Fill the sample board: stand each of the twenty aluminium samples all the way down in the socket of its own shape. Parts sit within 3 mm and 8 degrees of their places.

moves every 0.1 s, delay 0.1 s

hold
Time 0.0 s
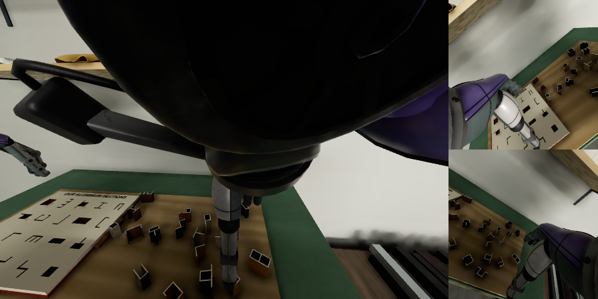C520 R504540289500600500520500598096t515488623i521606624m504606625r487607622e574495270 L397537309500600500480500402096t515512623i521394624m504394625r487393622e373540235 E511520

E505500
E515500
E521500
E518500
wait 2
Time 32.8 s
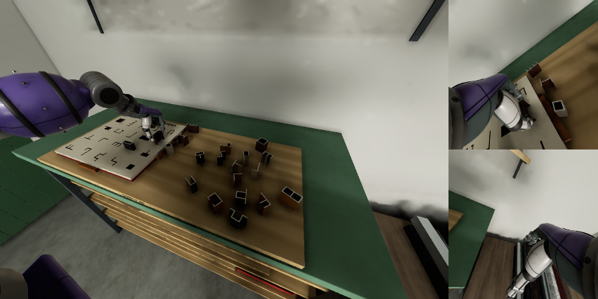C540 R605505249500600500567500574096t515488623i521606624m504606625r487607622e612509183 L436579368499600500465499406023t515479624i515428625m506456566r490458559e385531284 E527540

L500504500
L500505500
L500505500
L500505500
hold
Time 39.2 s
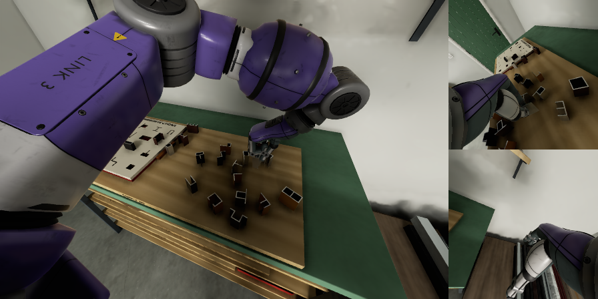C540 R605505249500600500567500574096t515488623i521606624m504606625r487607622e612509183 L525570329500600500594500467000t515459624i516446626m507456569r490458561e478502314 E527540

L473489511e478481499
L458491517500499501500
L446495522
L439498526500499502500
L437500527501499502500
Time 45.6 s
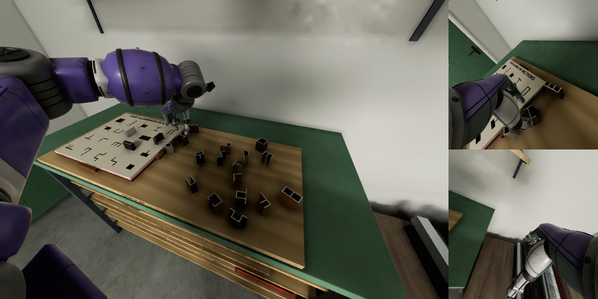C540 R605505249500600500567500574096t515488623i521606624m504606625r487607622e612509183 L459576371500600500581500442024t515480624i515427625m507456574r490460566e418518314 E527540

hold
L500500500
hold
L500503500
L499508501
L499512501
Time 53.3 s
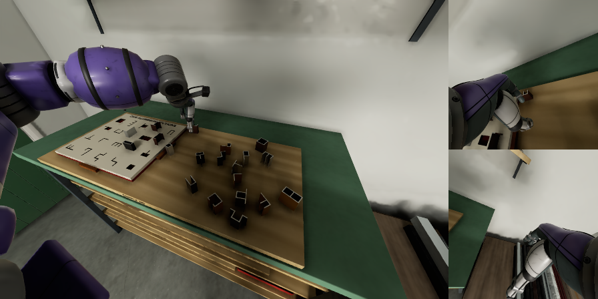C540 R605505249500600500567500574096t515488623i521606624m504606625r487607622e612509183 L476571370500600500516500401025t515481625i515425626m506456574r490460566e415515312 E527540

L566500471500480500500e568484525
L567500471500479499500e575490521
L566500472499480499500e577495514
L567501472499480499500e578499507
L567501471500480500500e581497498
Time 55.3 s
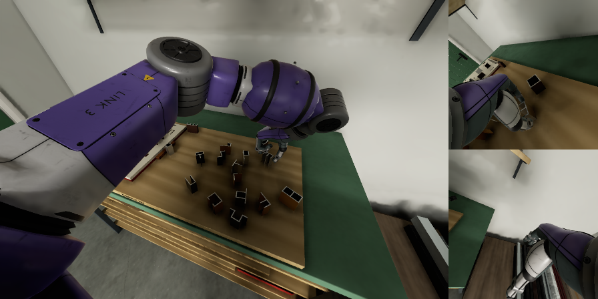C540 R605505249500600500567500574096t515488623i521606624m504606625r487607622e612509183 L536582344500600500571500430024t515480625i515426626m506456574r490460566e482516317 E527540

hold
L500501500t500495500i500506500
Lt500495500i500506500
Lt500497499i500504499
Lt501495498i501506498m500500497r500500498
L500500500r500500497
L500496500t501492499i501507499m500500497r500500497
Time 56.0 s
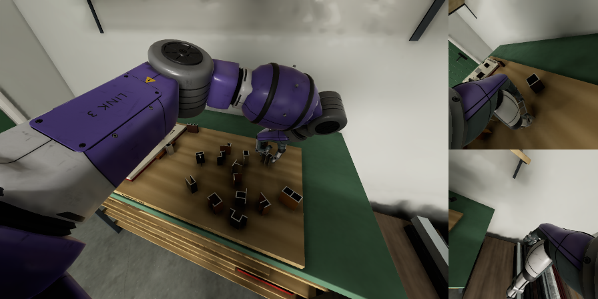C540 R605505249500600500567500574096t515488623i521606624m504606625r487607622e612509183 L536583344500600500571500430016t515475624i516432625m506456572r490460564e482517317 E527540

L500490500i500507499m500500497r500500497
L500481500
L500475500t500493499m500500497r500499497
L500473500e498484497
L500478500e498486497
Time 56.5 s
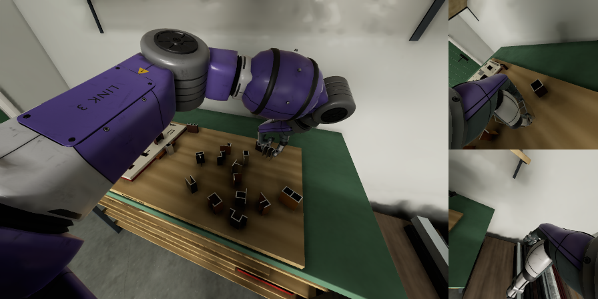C540 R605505249500600500567500574096t515488623i521606624m504606625r487607622e612509183 L536574344500600500571499430016t515474625i515432626m506456568r490459560e481512316 E527540

L500486500m500500498r500499499e499491498
hold
L500499500
hold
hold
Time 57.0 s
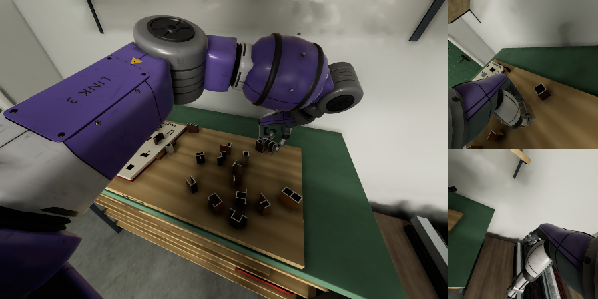C540 R605505249500600500567500574096t515488623i521606624m504606625r487607622e612509183 L536571344500600500571499430016t515474625i515432626m506456566r490458559e481510316 E527540

hold
L495495501
L486490502501499500500
L467489505501497500500e471480503
L450493508500496500500e456480505
L436495510499494500500e443487507
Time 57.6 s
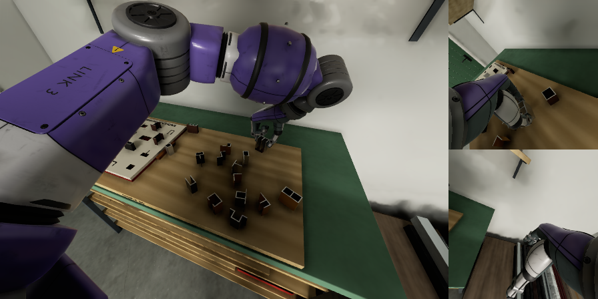C540 R605505249500600500567500574096t515488623i521606624m504606625r487607622e612509183 L524567346501600501574500432016t515475625i515432626m506456566r490458559e469504317 E527540

L431499510499494500500e436497506
L429500511500494500500e435498501
L428500511500494500500e435501496
L427499510499494501500e436503491
L428500510499494501500e437511488
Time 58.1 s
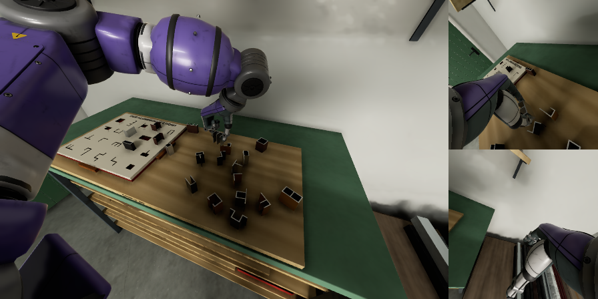C540 R605505249500600500567500574096t515488623i521606624m504606625r487607622e612509183 L488566351501600500580499440016t515474625i515432626m506456566r490458559e437503317 E527540

L427500511500493500500
L428500511500493500500
L428500511500494501500
L430500510500494501500
L428501511500494501500
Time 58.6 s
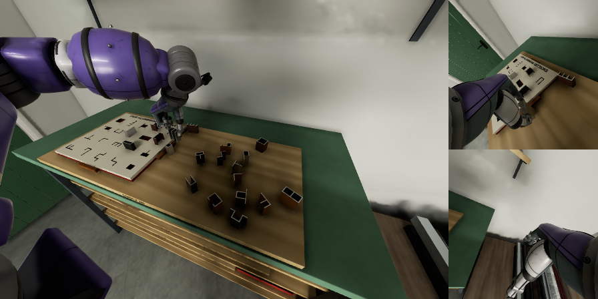C540 R605505249500600500567500574096t515488623i521606624m504606625r487607622e612509183 L451566356501600500586499449016t515474625i515432626m506456566r490458559e407513306 E527540

L427500511500494500500
L427500511500494500500e465529471
L427500511500494501500
L429502511500494501500t499493498
L432504511501494501500
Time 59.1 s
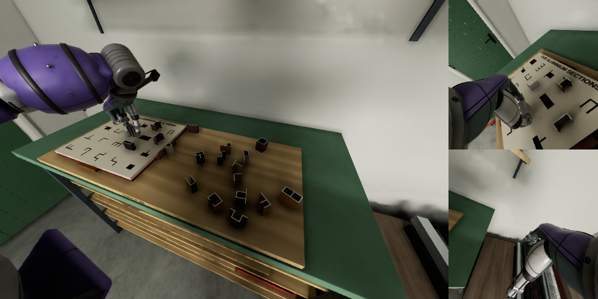C540 R605505249500600500567500574096t515488623i521606624m504606625r487607622e612509183 L414567362502600499591498459016t515474625i515432626m506456566r490458559e390526292 E527540

L445512508501495501500
L461520506501497501500
L481521504
L494518502
L501511501
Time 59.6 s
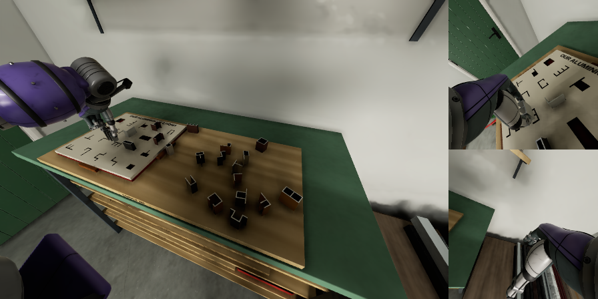C540 R605505249500600500567500574096t515488623i521606624m504606625r487607622e612509183 L396575364501600500593499463016t513474624i515432626m506456566r490458559e387530286 E527540

L501506500500499500500
hold
hold
hold
L501502500501498500500
L501504500502496501500
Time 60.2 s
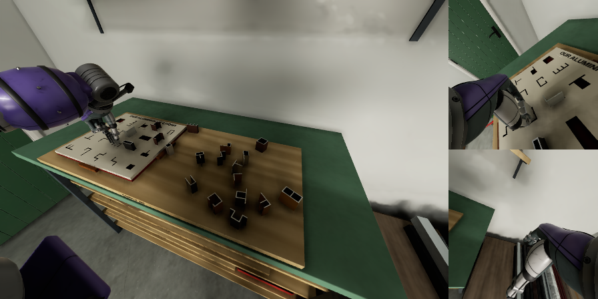C540 R605505249500600500567500574096t515488623i521606624m504606625r487607622e612509183 L396577364501600501594499465016t513474624i515432626m506456566r490458559e387530287 E527540

L501506500
L501505500t501493499
L500504500
L500504500
L500505500
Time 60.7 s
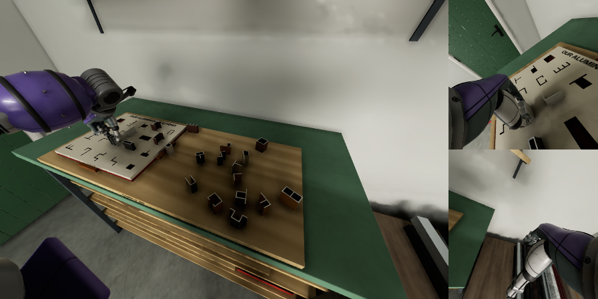C540 R605505249500600500567500574096t515488623i521606624m504606625r487607622e612509183 L397579364500600502595501467016t514474624i515432626m506456566r490458559e387530287 E527540

L500505500
L500504500
L500504500
L500503500
hold
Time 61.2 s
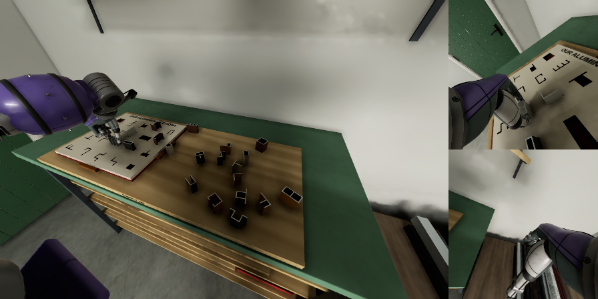C540 R605505249500600500567500574096t515488623i521606624m504606625r487607622e612509183 L397581364500600502595501468016t514474624i515432626m506456566r490458559e387530287 E527540

hold
L500501500t501497499i501504499
L500502500t500501500i500501500
Li500499500
Lt500502500i500498500
Lt500502500i500498500
Lt500503500i500497500
Lt501504500i500496500m500500503r500501503
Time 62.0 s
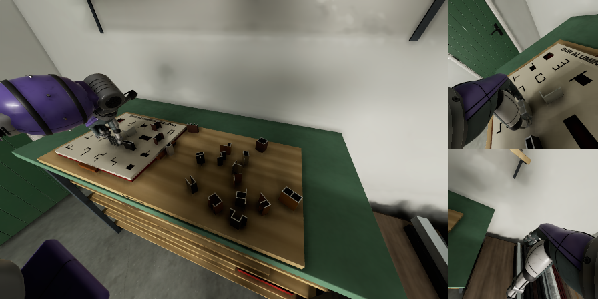C540 R605505249500600500567500574096t515488623i521606624m504606625r487607622e612509183 L397582364500600502595501467020t513477624i515428626m506456566r490458559e387530287 E527540

L500494500i500497500m500500505r500501505
L500485500i500499500m500500506r500501505
L508477499500505500500m500500505r500501504
L519474496500513500500t500498500i500503500r500501503
L536479493500527500500t500492500i500508500m500500502
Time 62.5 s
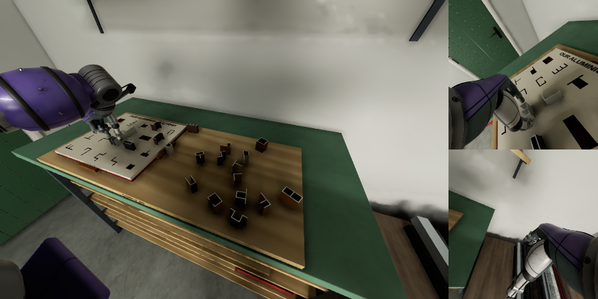C540 R605505249500600500567500574096t515488623i521606624m504606625r487607622e612509183 L400574364500600502592501460024t514480624i515426626m506457573r490460565e387530286 E527540

L554488489500541500500t501488500i501513500
L565496487499548500500t501498500i501504499
L570500486499551500500t501496499i501506498m500500498r500499498
L570500486499552500500t500498500i500503500m499500500r500499500
L570501486499552500500t500496500m500500501
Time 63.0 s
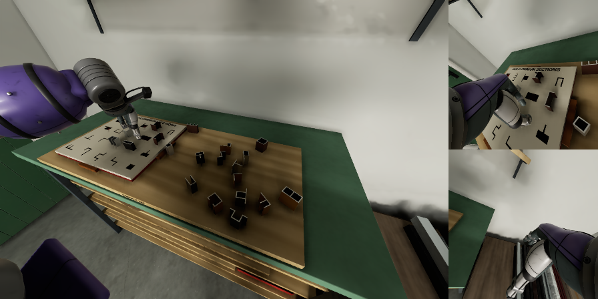C540 R605505249500600500567500574096t515488623i521606624m504606625r487607622e612509183 L431571358500600501534501406009t515471624i516438625m506457573r490459565e384531282 E527540

L570501486499552499500t499497500m500500501r500500501
L571501486499552499500t500497499i500503499
L570500486500552499500t500501500i500501500
L569500487500552499500t500499500i500502500
Re499500500 L569501487499551499500t500497500i500504499m500500498r500500498e524483531
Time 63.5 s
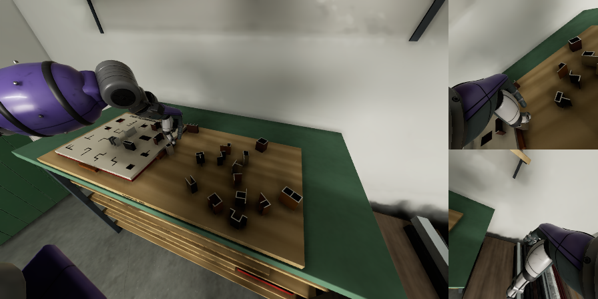C540 R605505249500600500567500574096t515488623i521606624m504606625r487607622e612509183 L466571350499600500447500415005t515468624i516440626m506457574r490459566e389528291 E527540

L570501487499551499500t500499500i500499500m500500499r500501500e531479536
L563503488500546499500m500500501e535481535
L554508490500540499500r500500501
L537512493500527499500
L520513497500514499500
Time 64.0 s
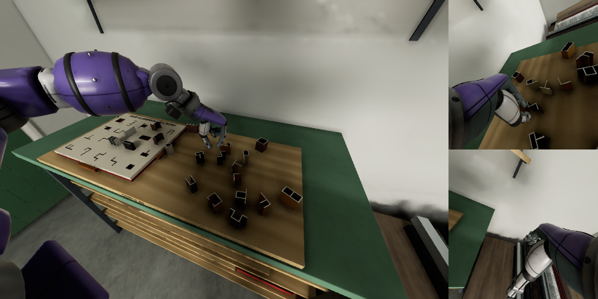C540 R605505249500600500567500574096t515488623i521606624m504606625r487607622e612509183 L495573345499600500404499473005t515467624i516439625m506456575r490460566e406521307 E527540

L507510499500505499500
L502505500
hold
hold
L499505500499500500500
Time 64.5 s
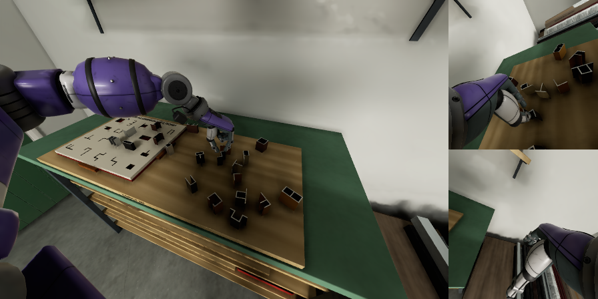C540 R605505249500600500567500574096t515488623i521606624m504606625r487607622e612509183 L497576344500600500403500477005t515467624i516439625m506456575r490460566e407521308 E527540

L500510500
L500514500
L500514500
L500512500
L500509500t500498500i500503500
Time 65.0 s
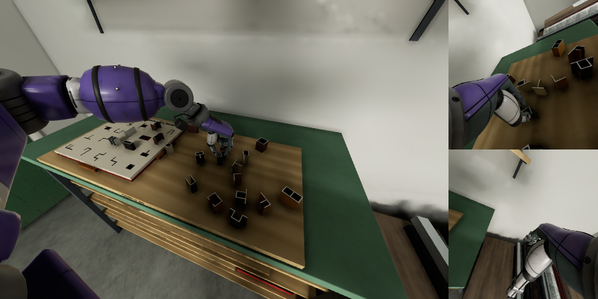C540 R605505249500600500567500574096t515488623i521606624m504606625r487607622e612509183 L497582344500600500403500477005t515467624i516439625m506456575r490460566e408523308 E527540

L500505500t500496500i500505500
L500502500i500505500
Lt500497500i501505500
Lt500497501i501505500
Lt500497501i501505500
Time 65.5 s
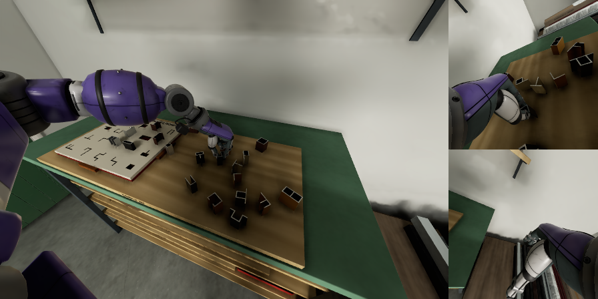C540 R605505249500600500567500574096t515488623i521606624m504606625r487607622e612509183 L497583344500600500403500477000t515463624i517446626m506456575r490460566e408524309 E527540

Lt500496500
Lt500498499
L500496500t500494498i500505498m500500498r500500498
L500491500m500500497r500500497
L500482500m500500497r500500497
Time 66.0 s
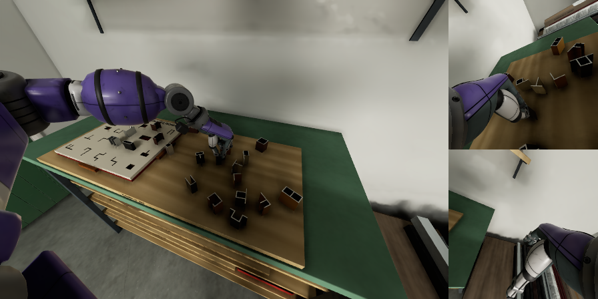C540 R605505249500600500567500574096t515488623i521606624m504606625r487607622e612509183 L497582344500600500403500477000t515463625i517450625m506456573r490460564e407523308 E527540

L500475500t501493498m500500497r500500497
L500472500e499490498
L500476500m500500497r500499498e501489499
L500486500
hold
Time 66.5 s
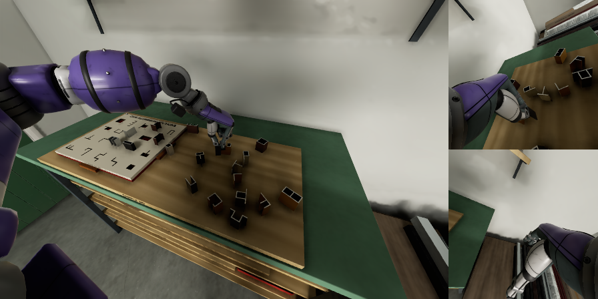C540 R605505249500600500567500574096t515488623i521606624m504606625r487607622e612509183 L497571344500600500403500477000t515463625i517450625m506456569r490459561e407520308 E527540

L500499500
hold
L499499500
L495495500500499500500
L488491500500496500500
L471490499500489500500
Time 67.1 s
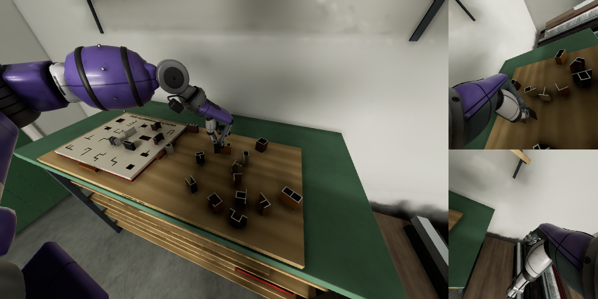C540 R605505249500600500567500574096t515488623i521606624m504606625r487607622e612509183 L495569344500600500403500475000t515463625i517450625m506456568r490459561e405520306 E527540

L454492498500483500500
L440495498500479500500
L433498498499476501500
L430500498499475501500
L430501498499475501500
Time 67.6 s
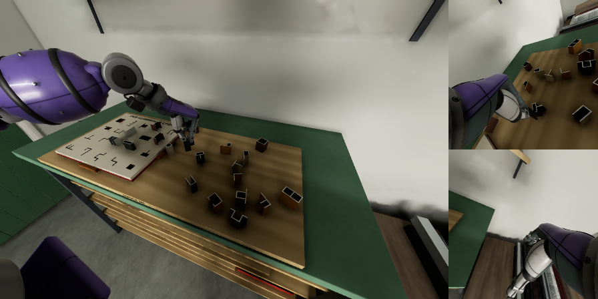C540 R605505249500600500567500574096t515488623i521606624m504606625r487607622e612509183 L466566343500600499419500442000t515463625i517450625m506456568r490459561e387529286 E527540

L430500498500475501500
L429500498499475501500
L430500498499475501500e487519458
L431501499499475501500e491519462
L431502499500475501500
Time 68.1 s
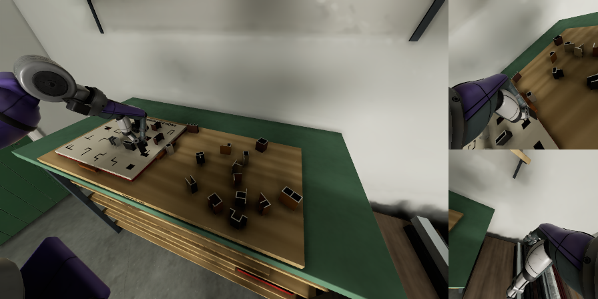C540 R605505249500600500567500574096t515488623i521606624m504606625r487607622e612509183 L430566342501600499452499412000t515463625i517450625m506456568r490459561e378540263 E527540

L435504499500477500500
L449513498500482501500
L466521499500488501500e500508484
L484522500499494501500
L495517501500498500500
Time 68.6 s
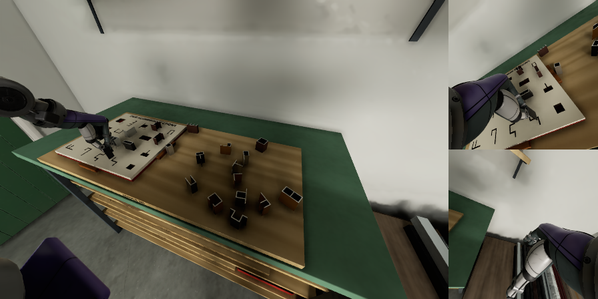C540 R605505249500600500567500574096t515488623i521606624m504606625r487607622e612509183 L407574342501600498478499402000t515463625i517450625m506456568r490459561e377545251 E527540

L500510500
L500505500
hold
hold
hold
L501503500
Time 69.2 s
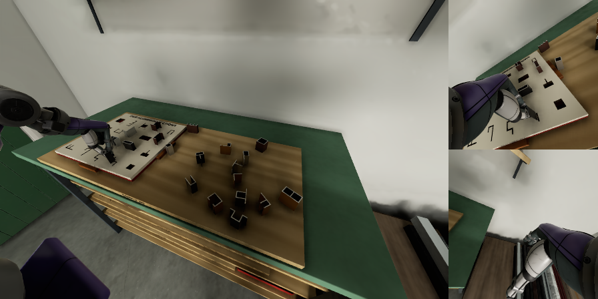C540 R605505249500600500567500574096t515488623i521606624m504606625r487607622e612509183 L407576342501600499478499402000t515463625i517450625m506456568r490459561e377545250 E527540

L501505500
L500506500
L500505500
L500505500
L500504500
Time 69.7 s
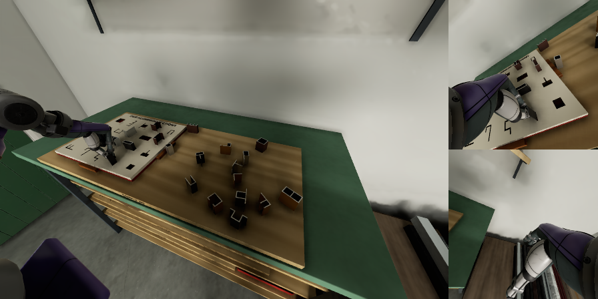C540 R605505249500600500567500574096t515488623i521606624m504606625r487607622e612509183 L407579342501600499478499402000t515463625i517450625m506456568r490459561e377545250 E527540

L500504500
L500505500
L500505500
L500505500
hold
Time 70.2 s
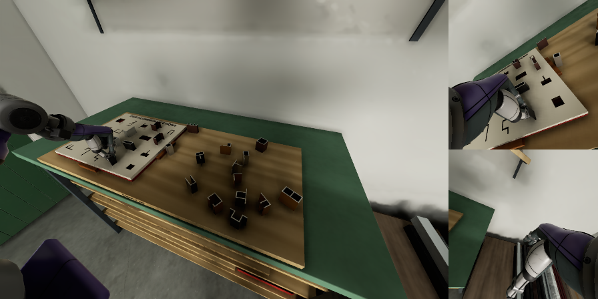C540 R605505249500600500567500574096t515488623i521606624m504606625r487607622e612509183 L407581342501600499478499402000t515463625i517450625m506456568r490459561e377545250 E527540

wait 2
Lt501496499i500501500
L500502500t500501500i500499500
hold
Lt500502500i500498501
Lt500501500i499496501
Lt500502499i499495501
Lt501507499i498486501m500500502r500501502
